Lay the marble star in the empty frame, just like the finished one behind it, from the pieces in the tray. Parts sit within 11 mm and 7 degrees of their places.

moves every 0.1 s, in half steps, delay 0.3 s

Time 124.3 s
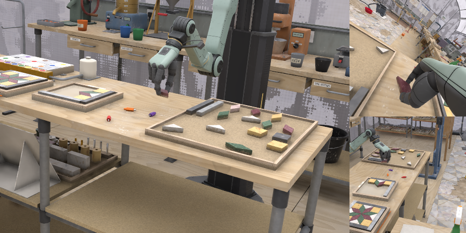C518 R495611673499600498433498426016t521532649i521580650m508554576r486551568e549602762

R383504551501558502500
R383504551501558502500
R383506551502558503500
R381510552502558503500
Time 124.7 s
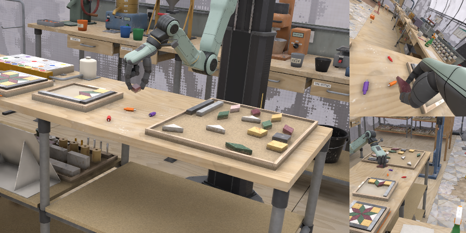C518 R469612683498600498408498462016t521532649i521580650m508554576r486551568e542600759

R384512553501556502500
R391516552501554502500
R404518549502546503500
R419520543502538503500
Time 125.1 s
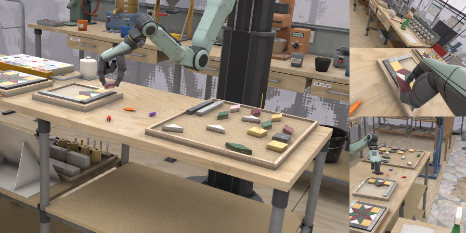C518 R443614695498600500400498505016t520532649i521580650m508554576r486551568e530595754

R439518532501530502500
R457514523501520502500
R475508514501512502500
R489504506501506502500
